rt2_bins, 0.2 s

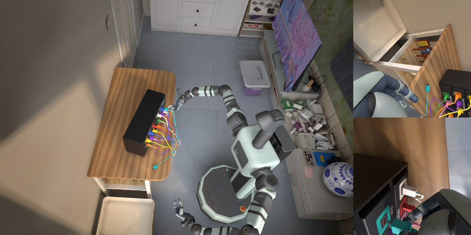R 429 -600 110, 98 21 3, 2 6 -100, 2, tips 8 28 104, 13 49 106, 5 37 55, -8 36 49. L 557 135 187, -1 -98 18, -50 16 85, 15, tips 12 -20 105, 13 -59 106, 6 -37 62, -8 -34 55. Base. Camera 734 459 1658, -19 -52 -83, -96 26 5

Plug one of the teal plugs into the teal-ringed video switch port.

0 128 128 128 150 137 127 253 128 128 128 128 128 128 128 128 128 128 128 128 128 128 128 128 128 128 206 128 128 128 128 128 128 128 128 128 128 128 128 128 128 128
